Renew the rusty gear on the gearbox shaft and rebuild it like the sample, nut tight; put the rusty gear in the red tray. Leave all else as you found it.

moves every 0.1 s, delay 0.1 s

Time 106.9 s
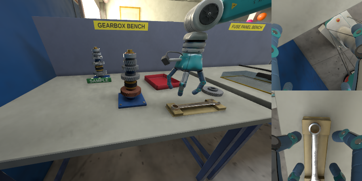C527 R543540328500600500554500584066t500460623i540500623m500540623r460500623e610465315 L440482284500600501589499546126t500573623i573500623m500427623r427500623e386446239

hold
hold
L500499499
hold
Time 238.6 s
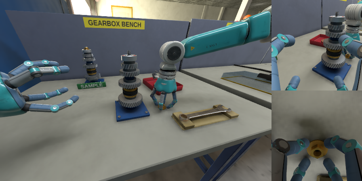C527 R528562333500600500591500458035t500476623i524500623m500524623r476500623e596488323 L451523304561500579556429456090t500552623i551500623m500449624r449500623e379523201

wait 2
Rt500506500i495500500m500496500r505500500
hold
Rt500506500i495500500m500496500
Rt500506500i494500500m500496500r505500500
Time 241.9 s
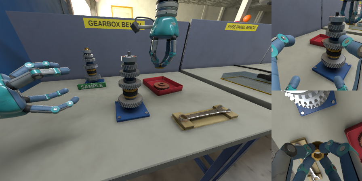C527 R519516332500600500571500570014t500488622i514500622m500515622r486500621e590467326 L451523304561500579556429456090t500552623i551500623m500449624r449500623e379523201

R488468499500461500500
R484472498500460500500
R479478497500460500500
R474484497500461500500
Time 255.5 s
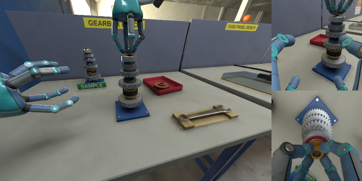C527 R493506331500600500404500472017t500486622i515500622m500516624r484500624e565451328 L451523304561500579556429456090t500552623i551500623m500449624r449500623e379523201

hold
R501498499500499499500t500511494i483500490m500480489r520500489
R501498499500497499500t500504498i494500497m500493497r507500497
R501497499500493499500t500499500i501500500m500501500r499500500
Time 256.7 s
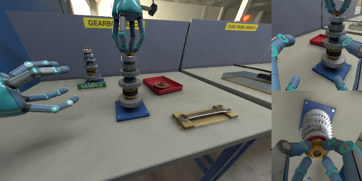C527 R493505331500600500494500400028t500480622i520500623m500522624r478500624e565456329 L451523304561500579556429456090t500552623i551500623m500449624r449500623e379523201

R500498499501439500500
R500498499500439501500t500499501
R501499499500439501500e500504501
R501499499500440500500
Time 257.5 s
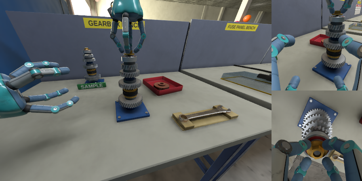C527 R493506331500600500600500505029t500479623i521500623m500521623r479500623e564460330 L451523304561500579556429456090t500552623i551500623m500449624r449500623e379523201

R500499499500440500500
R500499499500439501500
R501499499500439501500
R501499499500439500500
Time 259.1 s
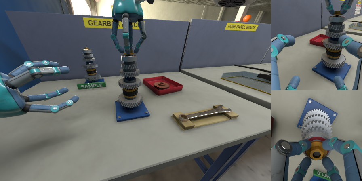C527 R493506331500600500400500507029t500479623i521500623m500521623r479500623e563467330 L451523304561500579556429456090t500552623i551500623m500449624r449500623e379523201

R500498500500502500500i496500500m500496500r504500500
R500499499500503500500t500505500
R500499499500504500500t500504500i498500500m500496500r504500500
R500499499500506501500t500499500i501500500m500496500r504500500
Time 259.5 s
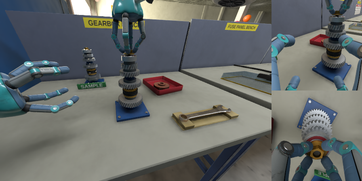C527 R493506331500600500400500510022t500483623i519500623m500519623r481500623e563467330 L451523304561500579556429456090t500552623i551500623m500449624r449500623e379523201

R500499499500511500500t500503498i494500498m500495498r505500498
R500499499500529500500t500510495i485500493m500486493r514500493
R501499499500549500500t500509496i487500494m500488494r512500494
R500499498500559500500t500508496m500492496r512500494
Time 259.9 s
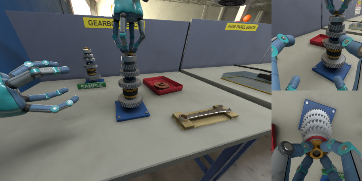C527 R493506331500600500405500532017t500484623i516500622m500514622r483500623e563466330 L451523304561500579556429456090t500552623i551500623m500449624r449500623e379523201

R500499499500561499500t500508496i489500494m500491495e500492499
R500499499500560500500i488500494m500489495r510500495
R500498499500561500500t500509495i487500493m500488494r512500494
R500498499500561500500t500510495i486500492m500487493r513500493
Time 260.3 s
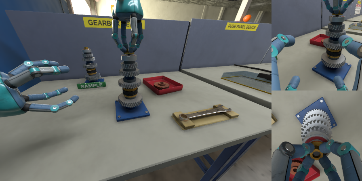C527 R493506331500600500474500597015t500486622i515500621m500514621r485500622e564463330 L451522304561500579556429456090t500552623i551500623m500449624r449500623e379523201

R500499499500562500500t500511494i484500491m500486492r514500492
R500498499500561500500m500485491r515500491
R500498499500561500500t500512493i483500490m500483490r516500490
R500498499500561500500t500513493i481500489r517500490
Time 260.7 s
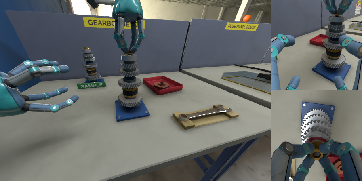C527 R493506331500600500550500586014t500486622i514500621m500514621r486500621e564462330 L451522304561500579556429456090t500552623i551500623m500449624r449500623e379523201

R500498499500561500500t500514492i480500488m501482489r518500489
R500498499500561500500
R500498499500561500500
R500498500500561500500
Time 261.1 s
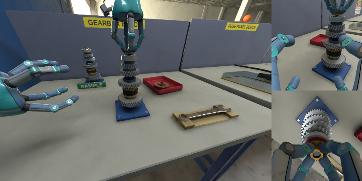C527 R493506331500600500599500514014t500486622i514500621m500514621r486500621e564460330 L451522304561500579556429456090t500552623i551500623m500449624r449500623e379523201

R500498500500560500500e499493499
R500498499500560500500
R500498500500561500500
R500498500500561500500
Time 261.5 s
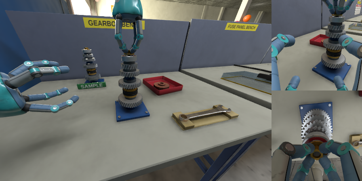C527 R493506331500600500565501424014t500486622i514500621m500514621r486500621e565458329 L451523304561500579556429456090t500552623i551500623m500449624r449500623e379523201

R500498500500561500500
R500498500500561500500m501481488e499491498
R500498500500561499500m501481488
R500498500500562500500m501481489r518501490
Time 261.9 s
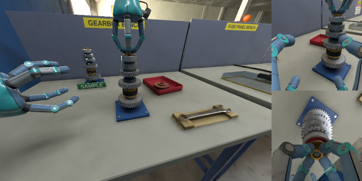C527 R493506331500600500493500400014t500486622i514500621m500514621r486500621e565456329 L451523304561500579556429456090t500552623i551500623m500449624r449500623e379523201

R500498500500561500500i480501488m501482489r518501490
R500498500500561500500i480501488m501482489r518501490
R500498500500557500500i480501488m501481489r518501490
R500498500500537500500i480501488m502482489r518501490
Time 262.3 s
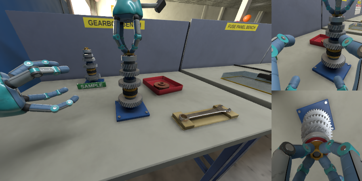C527 R493506331500600500412500452014t500486622i514500621m500514621r486500621e564452328 L451523304561500579556429456090t500552623i551500623m500449624r449500623e379523201

R500498500500514500500i480501488m502482489r518501490
Ri480501488m502482489r518501490
Ri480501488m502482489r518501490
Rt500511494i485501491m501486492r514501492
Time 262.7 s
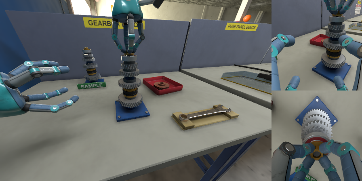C527 R493506331500600500404500473014t500486622i514500621m500514621r486500621e564452328 L451523304561500579556429456090t500552623i551500623m500449624r449500623e379523201

R500497500500498500500t500504499i494500498m501495498r505500498
R500496500500496500500t500499500i501500500m500501500r499500500
R500496499500493500500t500498500i502500500m500502500r498500500
R500497499500487500500t500497499i503500499m500503499r497500499
R500498499500469500500t500497499r497500499
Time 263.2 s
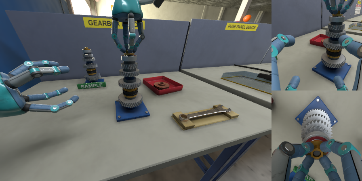C527 R493506331500600500405500468018t500484623i517500622m500515622r485500622e564452328 L451523304561500579556429456090t500552623i551500623m500449624r449500623e379523201

R500498499500450500500i502500500m500502500r497500500
R501499499500442501500
R501499499500439501500t500498501i502500501m500503501r497500501e501504501
R501499499500439500500t500498501i503500501m500504501r497500501
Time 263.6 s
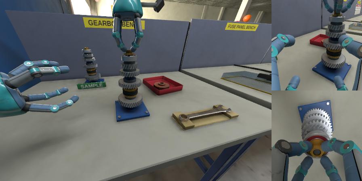C527 R493505331500600500443500418023t500481622i518500621m500517621r482500621e564454328 L451523304561500579556429456090t500552623i551500623m500449624r449500623e379523201

R500499499501439500500t500497501i503500501m500504501r497500501
R500499499500439500500m500503501r498500501
R501499499500439500500i502500501m500502501r498500501
R501498499500439501500
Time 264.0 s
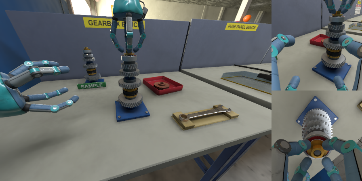C527 R493506331500600500528500404029t500478623i521500622m500521622r479500622e564456329 L451523304561500579556429456090t500552623i551500623m500449624r449500623e379523201

R500499499500439501500
R500498500500440500500
R500499499501439500500
R501499499500438501500
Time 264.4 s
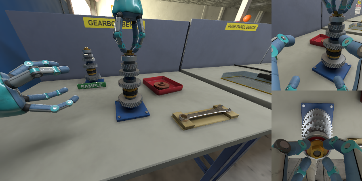C527 R493505331500600500592500461031t500478623i522500623m500522623r478500623e564459329 L451523304561500579556429456090t500552623i551500623m500449624r449500623e379523201

R501499499500439501500
R501498500500440501500e501501500
R500499499501439500500
R500498499501439500500
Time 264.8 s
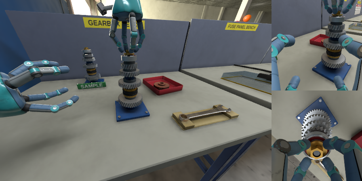C527 R493505331500600500582500558031t500478623i522500623m500522623r478500623e564461330 L451523304561500579556429456090t500552623i551500623m500449624r449500623e379523201

R500499499500439500500
R501498500500439500500
R501499499500439500500
R500499498500439501500
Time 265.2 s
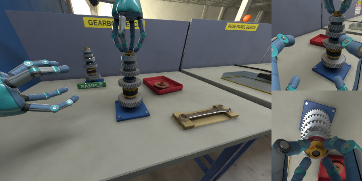C527 R493505331500600500506500600031t500478623i522500623m500522623r478500623e564463330 L451522304561500579556429456090t500552623i551500623m500449624r449500623e379523201

R500499499500439501500
R500499500500439500500
R500500499500439500500
R500500499500439500500
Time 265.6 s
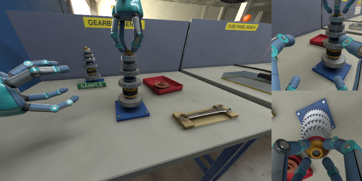C527 R493505331500600500434500575031t500478623i522500623m500522623r478500623e563465330 L451522304561500579556429456090t500552623i551500623m500449624r449500623e379523201

R501500499501443500500
R501499499500464501500
R501499499500486500500
hold
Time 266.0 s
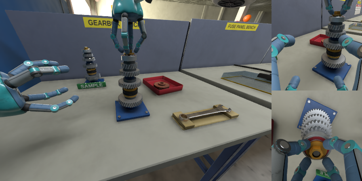C527 R493506331500600500400500509031t500478623i522500623m500522623r478500623e563467330 L451522304561500579556429456090t500552623i551500623m500449624r449500623e379523201

hold
R500498499500501500500t500503500i496500500m500497500r504500500
R500499499500502501500t500504500i495500500m500496500
R500499499500503501500t500504500i495500500r504500500
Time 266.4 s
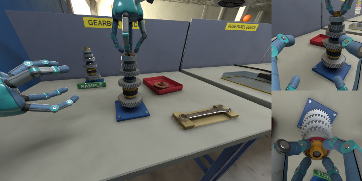C527 R493506331500600500400500508029t500479623i521500623m500521623r479500623e563467330 L451522304561500579556429456090t500552623i551500623m500449624r449500623e379523201

R500499499500504500500t500504500i495500500m500496500r505500500
R500498499500506500500t500504500i495500500m500496500
R501498499500511500500t500504501i500500499m500496501r500500499
R501499499500530500500t500499500i500500499m500498500r500500499
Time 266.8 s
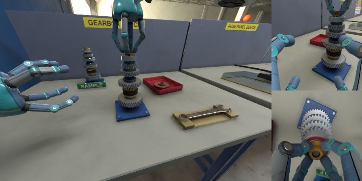C527 R493506331500600500401500516020t500483623i518500624m500517623r481500624e563467330 L451522304561500579556429456090t500552623i551500623m500449624r449500623e379523201

R500499499500549499500t500506497i488500495m500492496r511500495e501493499
R500500500500559499500t500508495i485500494m500489494r514500494 Le500499500
R501499500500560500500t500509495i485500493m500488493r514500494e500497500
R501499500500561500500t500509496m500488494r513500494
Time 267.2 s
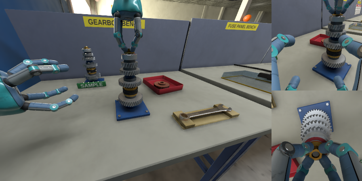C528 R493506331500600500435500576016t500484623i513500622m500514622r485500622e564465330 L451522304561499579556429456090t500552623i551500623m500449624r449500623e379524201

R501499499499561500500t500510495i486500492m500487493r514500493
R501498499500562500500i485500492m500486493r515500493
R501498499500562500500t500511495i484500491m500485492r516500492
R500498498500561499500t500511494i482500490m500484491r518500491
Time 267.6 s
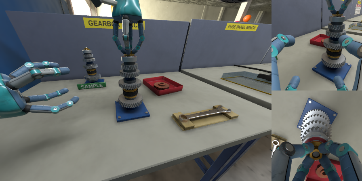C528 R493507331500600500519500598015t500485622i513500622m500514622r485500622e564465330 L451523304561500579556429456090t500552623i551500623m500449624r449500623e379523201

R500498498500560499500t500512494i481500489m500483491r519500490e500493499
R500498498500560500500t500513493i480500488m500482490r520500489
R500498498500561500500i479500486m500480488r521500487
R500498498500562500500t500514492i478500486r522500487
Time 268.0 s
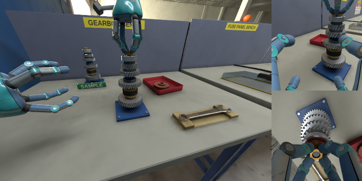C527 R493506331500600500588500547015t500486622i513500622m500514622r486500622e564462330 L451523304561500579556429456090t500552623i551500623m500449624r449500623e379523201

R500498498500562500500
R499498498500561500500
R499498499500561500500
R499498499500562500500e500493499
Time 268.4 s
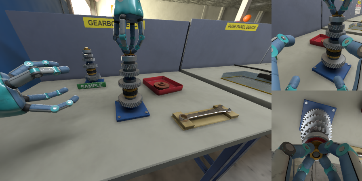C527 R493507331500600500592500460015t500486622i513500622m500514622r486500622e564460330 L451523304561500579556429456090t500552623i551500623m500449624r449500623e379523201

R499498499500561500500
R499498499500561500500
R499498499500562500500
R499498499500561500500
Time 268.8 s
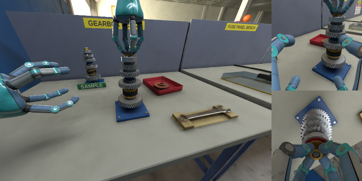C527 R493507331500600500526500403015t500486622i513500622m500514622r486500622e564458329 L451523304561500579556429456090t500552623i551500623m500449624r449500623e379523201

R499498500500561500500
R499498500500561499500e498491498
R499498500500561500500
R499498500500562500500
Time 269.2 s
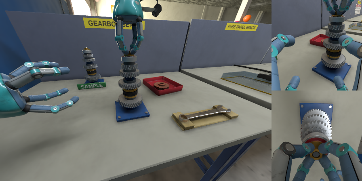C527 R493507330500600500441500419015t500486622i513500622m500514622r486500622e564456329 L451523304561500579556429456090t500552623i551500623m500449624r449500623e379523201

R499498500500557500500
R500498500500536500500t500513493i477500485m501481489r522500486
R500498500
hold
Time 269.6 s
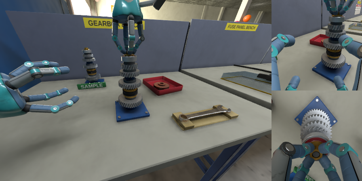C527 R493507330500600500404500472015t500486622i513500622m500514622r486500622e565453328 L451523304561500579556429456090t500552623i551500623m500449624r449500623e379523201

R500498500500500500500
Rt500510495i482500489m501486492r517500490
R500497500500499500500t500503498i494500497m500495498r506500497
R500497500500497500500t500499500i501500500m500501500r499500500
R500496500501493500500t500498500i502500500m500502500r498500500
R500496500501488500500t500497500i503500500m500503500r497500500
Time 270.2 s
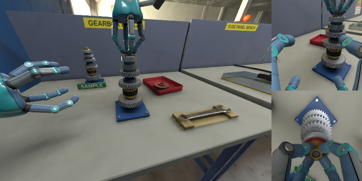C527 R493507330500600500404500471017t500484623i514500622m500515622r485500622e564453328 L451523304561500579556429456090t500552623i551500623m500449624r449500623e379523201

R500497499500473500500m500503500r497500500
R500499499500457500500
R501499499500449500500t500499500i503500500m500502500r497500500
R501499499500448500500t500498500m500502500
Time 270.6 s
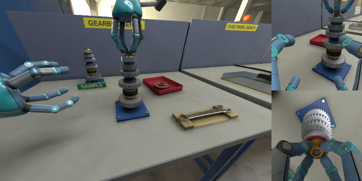C527 R493506331500600500422500437023t500481623i517500622m500518622r482500622e564454328 L451523304561500579556429456090t500552623i551500623m500449624r449500623e379523201

R501499499500448500500
R500499499500448501500i502500501m500502501r499500501
R500499499500448501500r499500501
R500499499500447500500e501501500
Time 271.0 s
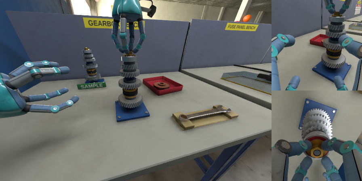C527 R493506331500600500488500401027t500480623i519500623m500520623r480500622e564457329 L451523304561500579556429456090t500552623i551500623m500449624r449500623e379523201

R500499499501448500500i501500500m500501500r499500500
R500499499501448500500
R501500499500448500500
R501500500500451500500
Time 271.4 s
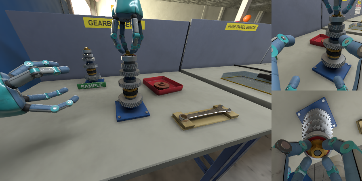C527 R493506331500600500561500420028t500479623i521500623m500521623r479500623e564458329 L451523304561500579556429456090t500552623i551500623m500449624r449500623e379523201

R501500499500469500500
R500499499
hold
hold
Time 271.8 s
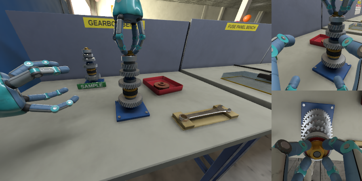C527 R493507331500600500590500456028t500479623i521500623m500521623r479500623e564459329 L451523304561500579556429456090t500552623i551500623m500449624r449500623e379523201

R501499499500501501500t500503500i496500500m500496500r504500500
R501499499500502501500t500504500i495500500m500495500r505500500
R501499499500503500500
R500498499500504500500t500504500i495500500m500495500r505500500
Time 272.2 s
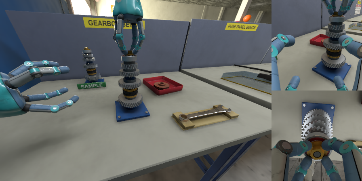C527 R493507331499600500589501454022t500482623i518500623m500518623r482500623e564460330 L451523304561500579556429456090t500552623i551500623m500449624r449500623e379523201

R500498499500505500500t500504501i499500500m500499500r505500500
R500499499500510500500r500500499
R500499499500526500500t500505497i489500495m500489495r509500495
R500499499500542500500t500514491i475500486m500475486r523500486
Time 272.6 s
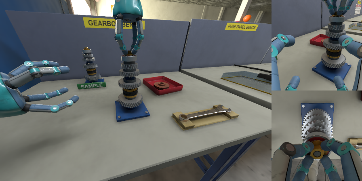C527 R493506331500600500582500443020t500485624i518500624m500518624r484500623e564459329 L451523304561500579556429456090t500552623i551500623m500449624r449500623e379523201

R501499499500551500500t500519487i469500480m500469480r527500482
R500499499500552500500t500518488i469500479
R500499499500553500500t500519487i467500477m500472480r526500481
R501499500499552500500i466500476m500472480r527500481
